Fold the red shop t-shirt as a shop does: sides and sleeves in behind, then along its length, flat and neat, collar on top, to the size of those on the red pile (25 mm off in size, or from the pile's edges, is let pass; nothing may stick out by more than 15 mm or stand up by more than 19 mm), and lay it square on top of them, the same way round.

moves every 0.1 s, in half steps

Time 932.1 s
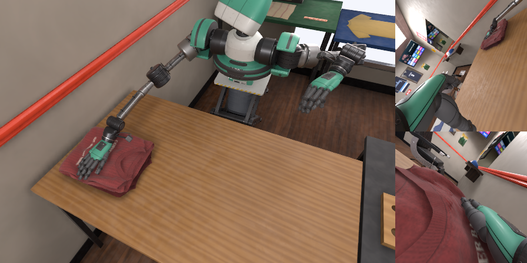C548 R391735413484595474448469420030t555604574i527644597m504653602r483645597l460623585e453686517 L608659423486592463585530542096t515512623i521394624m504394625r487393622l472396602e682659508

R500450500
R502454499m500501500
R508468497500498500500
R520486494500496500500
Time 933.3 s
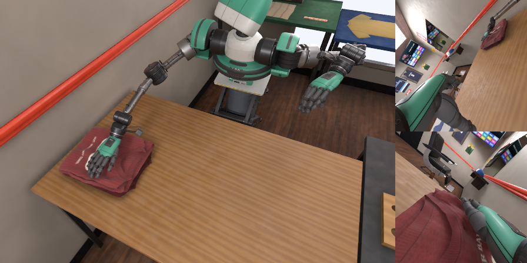C548 R405727410486595473457469415030t555604574i527644597m504653602r483644598l460623585e449687524 L608659424486592463585530542096t515512623i521394624m504394625r487393622l472396602e681659508

R500506500
R500512500
R501516497
R499516498
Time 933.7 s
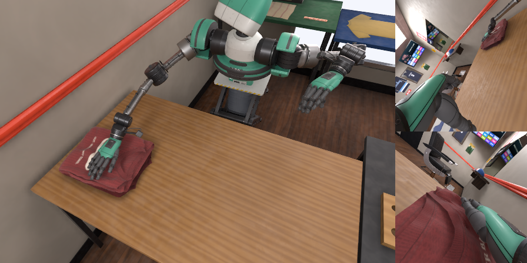C548 R405729410486595473457470415030t555604574i527644597m504653602r483644598l460623585e449687523 L608659424486592463585530542096t515512623i521394624m504394625r487393622l472396602e681659508

R499516498
R500516500
R502516499
R500516500
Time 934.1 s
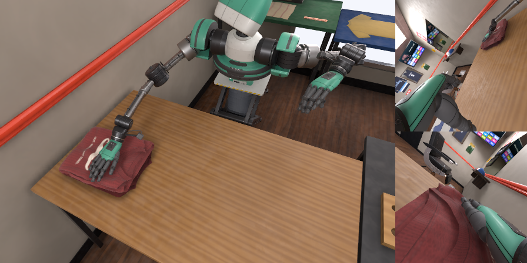C548 R405733409486595473457469415030t555604574i527644597m504653601r483644598l460623585e450688523 L608659424486592463585530542096t515512623i521394624m504394625r487393622l472396602e681659508

R501516497
R501516497
R500518500
R500516500m500500501
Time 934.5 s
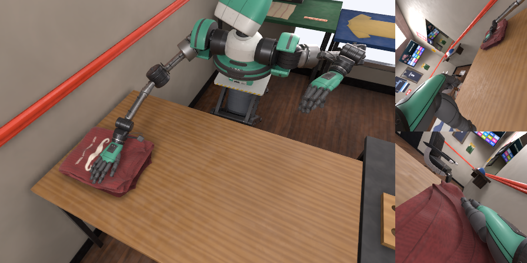C548 R405736409486595472457469415030t555604574i527644597m504653601r483645597l460623585e452689522 L608659424486592463585530542096t515512623i521394624m504394625r487393622l472396602e681659508

R500510500
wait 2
R500502500
Rr499500500
Ri500499501
hold
Rr500500501
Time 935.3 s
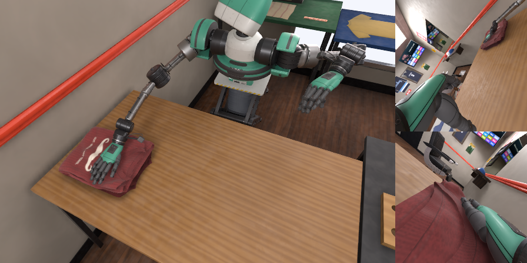C548 R405737409486595472457469415030t555604574i527644597m504654602r482645597l460623585e452690521 L608659424485592463585530542096t515512623i521394624m504394625r487393622l472396602e681659508

Rm500499500
R500490500
R500472500m500499500r501500500
R500456500r500501499
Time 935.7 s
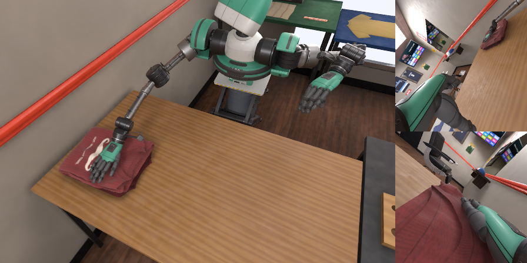C548 R405734409486595473457469415029t555604574i527643597m504653602r482646597l460623585e451689522 L608659424486592463585530542096t515512623i521394624m504394625r487393622l472396602e681659508

R499450498m500501500
R503460498m500501500
R512478497502498499500
R527492494502496499500
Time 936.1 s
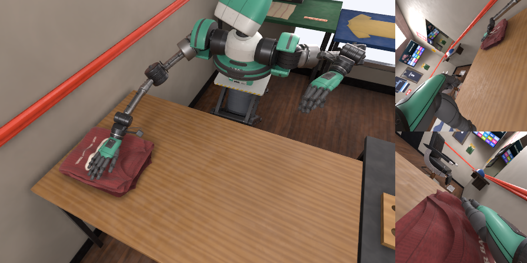C548 R407727409487595473458470414030t555604574i527643597m504654602r482647596l460623585e450687523 L608659424486592463585530542096t515512623i521394624m504394625r487393622l472396602e681659508

R541496490500494500500
R549498487500492500500
R549498487500492500500
R537498490
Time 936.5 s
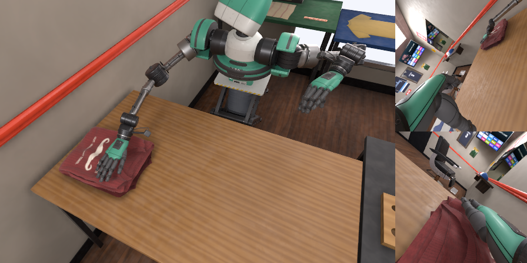C548 R416727406488595473462470412030t555604574i527643597m504654602r482647596l460623585e450689523 L608659424486592463585530542096t515512623i521394624m504394625r487393622l472396602e681659508

R518500495
R504500499
hold
hold
R500506500e497494499
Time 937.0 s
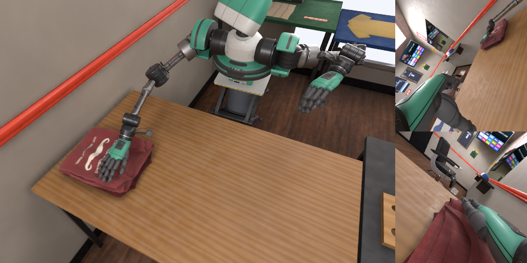C548 R418727406488595473462470412030t555604574i527643597m504654602r482647596l460623585e450689523 L608659424486592463585530542096t515512623i521394624m504394625r487393622l472396602e681659508

R500512500
R499516498
R502516499
R502516499
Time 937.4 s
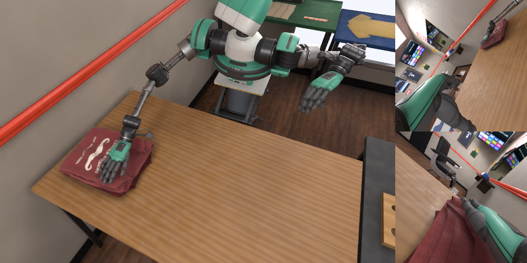C548 R418730405488595473462470412030t555604574i527643597m504654602r482647596l460623585e451689523 L608659424486592463585530542096t515512623i521394624m504394625r487393622l472396602e682659508

R502516499
R500516500
R500516500
R499516498
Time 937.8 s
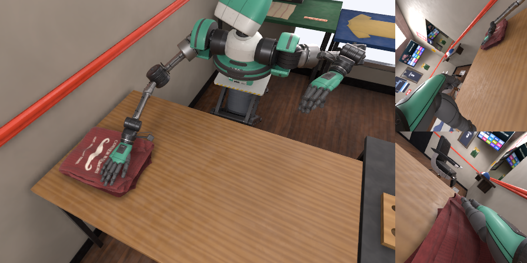C548 R418733405488595473462470412030t555604574i527643597m504654602r482647596l460623585e452690522 L608659424486592463585530542096t515512623i521394624m504394625r487393622l472396602e682659508

R501516497
R502516499
R502516499
hold
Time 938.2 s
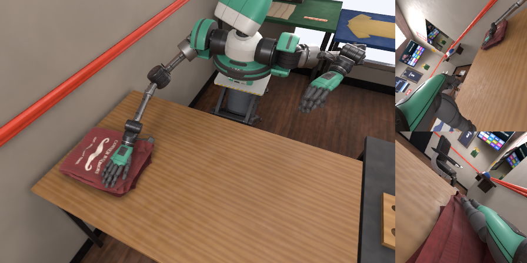C548 R418736405488595472462470413030t555604574i527643597m504654602r482647596l460623585e453691521 L608659424486592463585530542096t515512623i521394624m504394625r487393622l472396602e682659508

hold
R500502500502498499500
hold
Ri501500500r500499500
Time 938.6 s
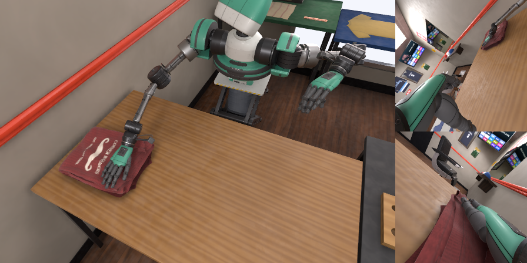C548 R418737405488595472463470412030t555604574i526644597m504654602r482647595l460623585e453691521 L608659424486592463585530542096t515512623i521394624m504394625r487393622l472396602e682659508

hold
Rm500499501r501497502
Rr501497503
Rr501497503
R500494500i500499501
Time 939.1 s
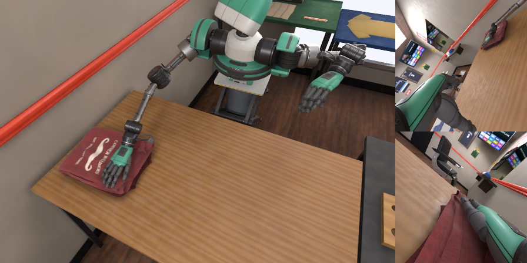C548 R418737405488595472463470412030t555604574i527644596m504653602r483645597l460623585e453691521 L608659424486592463585530542096t515512623i521394624m504394625r487393622l472396602e682659508

R500482500r500498502
R500470500r500498502
R500462500r500499502
R500458500r500501500
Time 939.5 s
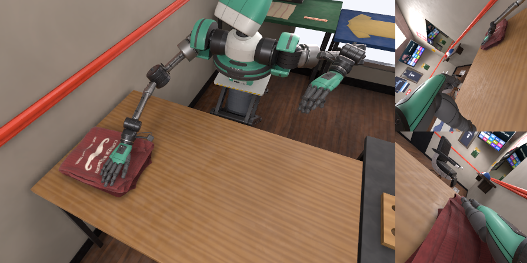C548 R418732405488595473463470412029t555604574i527643597m504653602r483643599l460623585e452690522 L608659424486592463585530542096t515512623i521394624m504394625r487393622l472396602e682659508

R499454498
R499454498r500502499
R500454500
R501454504500502500500
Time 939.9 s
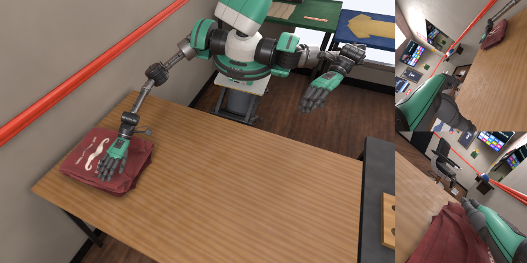C548 R418722405488596473463470412029t555604574i527643597m504653602r482645597l460623585e450687522 L608659424486592463585530542096t515512623i521394624m504394625r487393622l472396602e682659508

R502452506r500501498
R504452509500502500500
R504452514500504500500
R508452519498504501500r500501498
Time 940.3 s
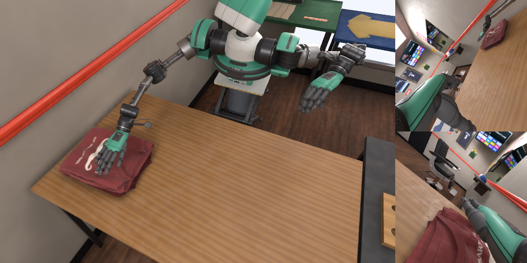C548 R419713407488595473461470413029t555604574i527643597m504653602r483644599l460623585e448685524 L608659424486592463585530542096t515512623i521394624m504394625r487393622l472396602e682659508

R509454525498504501500
R511454531498506501500e481486529
R513454534498508501500
R515454538498508501500
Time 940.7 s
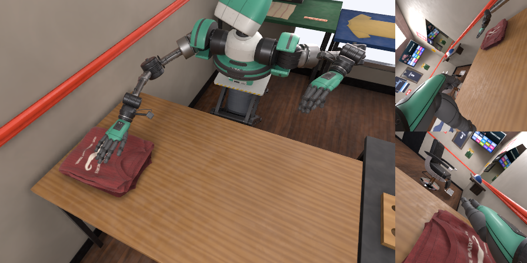C548 R421703413485595472458468415029t555604574i527643597m504653602r483642601l460623585e444682531 L608659424485592463585530542096t515512623i521394624m504394625r487393622l472396602e682659508

R516458542500508500500
R515458545500510500500
R518462548498510501500
R520466549498510501500
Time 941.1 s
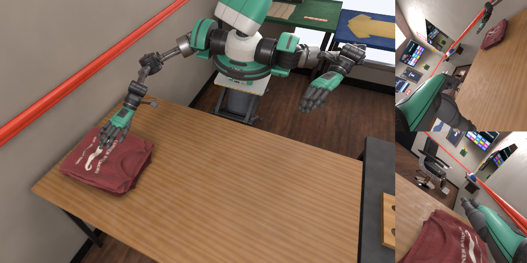C548 R424695422482594472452467419029t555604574i527643597m504653602r483642601l460623585e441681538 L608659423486592463585530542096t515512623i521394624m504394625r487393622l472396602e682659508

R521468551498510501500
R521470551498510501500
R519472550498510501500
R518476548498510501500
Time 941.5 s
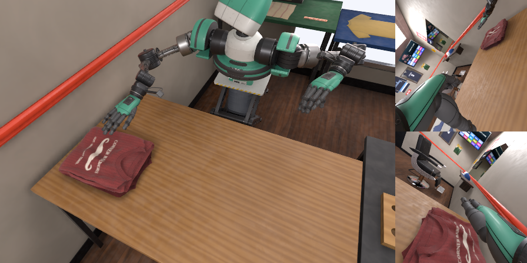C548 R429688433479594471447465423029t555604574i527643597m504653602r483642601l460623585e439679546 L608659424485592463585530542096t515512623i521394624m504394625r487393622l472396602e682659508

R516480547500510500500e492482534
R516482542500508500500
R515482538498508501500
R512488528
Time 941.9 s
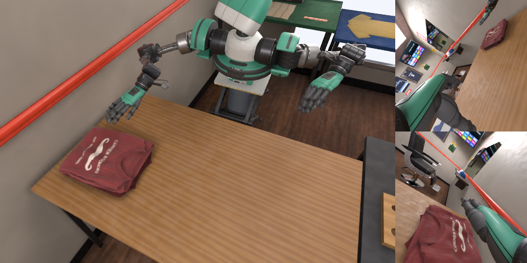C548 R432685442477593472442463427029t555604574i527643597m504653602r483642601l460623585e437676553 L608659424485592463585530542096t515512623i521394624m504394625r487393622l472396602e682659508

hold
R502500503
hold
R500500500
hold
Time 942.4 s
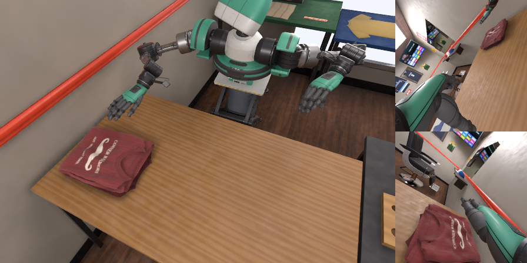C548 R433684444476593472442463428029t555604574i527643597m504653602r483642601l460623585e437675554 L608659424486592463585530542096t515512623i521394624m504394625r487393622l472396602e682659508

hold
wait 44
B497504500
B492512500
B485522500
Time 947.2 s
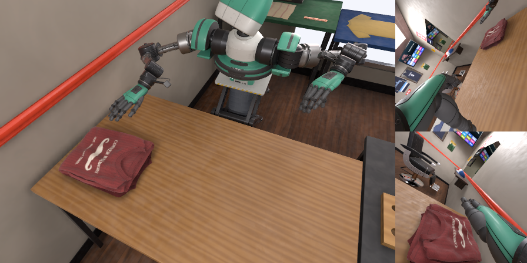C548 R435685444477593472441464428029t555604574i527643597m504653602r483643600l460623585e440675555 L610659424486592463586530542096t515512623i521394624m504394625r487393622l472396602e684659509

Rm500500499 B480530501
B476535501
B474537501
Rm500501500 B475536500
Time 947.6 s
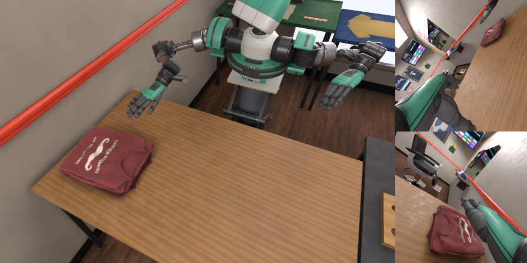C548 R455684447476593472442463427029t555604574i527643597m504653602r483643600l460623585e456675557 L630659427486592463585530542096t515512623i521394624m504394625r487393622l472396602e700659511

B478532500
B482526500
B487518501
B494509501
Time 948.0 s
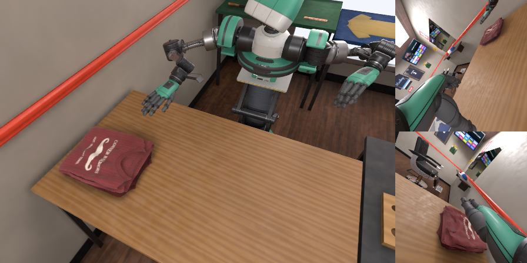C548 R467684449476593472442463427030t555604574i527643597m504654602r483643600l460623585e470675559 L643659429485592463585531543096t515512623i521394624m504394625r487393622l472396602e714659514

hold
hold
hold
hold
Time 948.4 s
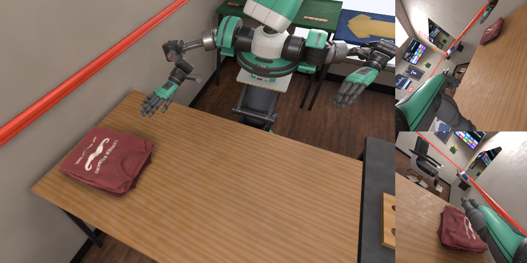C548 R466684449477593472442463427030t555604574i527643597m504654602r483643600l460623585e470675559 L641659429486592463585530543096t515512623i521394624m504394625r487393622l472396602e715659514

hold
hold
hold
hold
